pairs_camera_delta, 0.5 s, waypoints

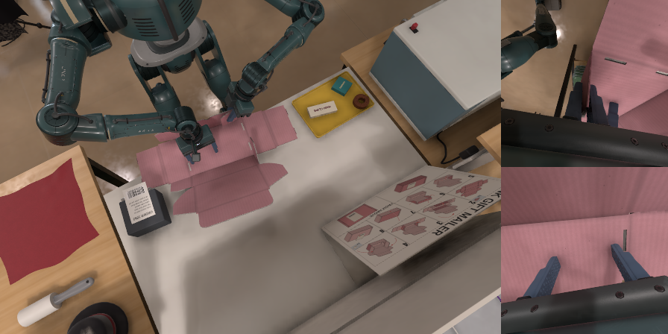R -163 -43 1020, 12 44 89, -89 45 -10, 80. L -73 -177 1031, -41 45 80, 36 88 -31, 9. Base. Camera 1826, -4 -31 -95

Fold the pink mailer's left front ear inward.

R: position x=-3 y=-8 z=+12 rotation rx=+0.0 ry=-2.4 rz=-6.2 grip=+1 | L: position x=-15 y=-16 z=+6 rotation rx=-0.2 ry=-2.0 rz=-5.5 grip=-9 | base forward=+0 left=+0 turn_left=+0.0
